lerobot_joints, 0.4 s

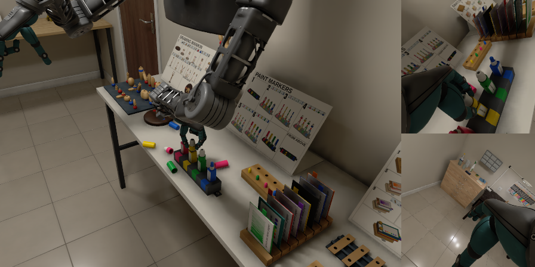R joints 45 36 -42 123 33 -101 52, 511 -141 1302, 0 0 -100, 100 0 0, 96, tips 15 -12 123, 23 106 124, 6 106 125, -10 40 66. L joints 33 1 -113 88 64 -94 -121, 60 -14 916, 0 0 -100, 71 -71 0, 21, tips 16 -27 125, 24 -63 126, 6 -64 126, -10 -42 56. Torso joints 631. Base. Camera 683 706 1585, -57 -62 -54, -74 67 1
{"right_j1.pos": 45.2, "right_j2.pos": 36.2, "right_j3.pos": -42.4, "right_j4.pos": 122.9, "right_j5.pos": 32.6, "right_j6.pos": -101.0, "right_j7.pos": 52.4, "right_grip.pos": 100, "right_thumb_x.pos": 15.0, "right_thumb_y.pos": -12.3, "right_thumb_z.pos": 123.0, "right_index_x.pos": 23.2, "right_index_y.pos": 105.5, "right_index_z.pos": 124.3, "right_middle_x.pos": 6.1, "right_middle_y.pos": 106.3, "right_middle_z.pos": 125.3, "right_ring_x.pos": -9.9, "right_ring_y.pos": 40.3, "right_ring_z.pos": 65.9, "left_j1.pos": 33.4, "left_j2.pos": 0.5, "left_j3.pos": -112.8, "left_j4.pos": 87.5, "left_j5.pos": 63.7, "left_j6.pos": -93.7, "left_j7.pos": -120.6, "left_grip.pos": 22, "left_thumb_x.pos": 15.5, "left_thumb_y.pos": -27.4, "left_thumb_z.pos": 124.8, "left_index_x.pos": 24.4, "left_index_y.pos": -63.2, "left_index_z.pos": 125.6, "left_middle_x.pos": 6.3, "left_middle_y.pos": -64.1, "left_middle_z.pos": 125.6, "left_ring_x.pos": -10.0, "left_ring_y.pos": -42.5, "left_ring_z.pos": 55.9, "t1.pos": 631.0, "forward.pos": 0.0, "left.pos": 0.0, "turn_left.pos": 0.0}

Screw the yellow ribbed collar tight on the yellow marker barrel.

{"right_j1.pos": 45.2, "right_j2.pos": 36.2, "right_j3.pos": -42.4, "right_j4.pos": 122.9, "right_j5.pos": 32.5, "right_j6.pos": -101.0, "right_j7.pos": 52.4, "right_grip.pos": 100, "right_thumb_x.pos": 14.9, "right_thumb_y.pos": -12.0, "right_thumb_z.pos": 123.1, "right_index_x.pos": 22.6, "right_index_y.pos": 105.6, "right_index_z.pos": 124.3, "right_middle_x.pos": 5.4, "right_middle_y.pos": 106.3, "right_middle_z.pos": 125.3, "right_ring_x.pos": -9.9, "right_ring_y.pos": 40.1, "right_ring_z.pos": 66.0, "left_j1.pos": 27.9, "left_j2.pos": 13.2, "left_j3.pos": -101.6, "left_j4.pos": 95.0, "left_j5.pos": 62.6, "left_j6.pos": -81.1, "left_j7.pos": -98.5, "left_grip.pos": 37, "left_thumb_x.pos": 15.6, "left_thumb_y.pos": -21.5, "left_thumb_z.pos": 124.8, "left_index_x.pos": 24.4, "left_index_y.pos": -72.7, "left_index_z.pos": 125.6, "left_middle_x.pos": 6.4, "left_middle_y.pos": -72.7, "left_middle_z.pos": 125.6, "left_ring_x.pos": -10.0, "left_ring_y.pos": -41.5, "left_ring_z.pos": 60.9, "t1.pos": 631.3, "forward.pos": -0.1, "left.pos": 0.0, "turn_left.pos": 0.0}
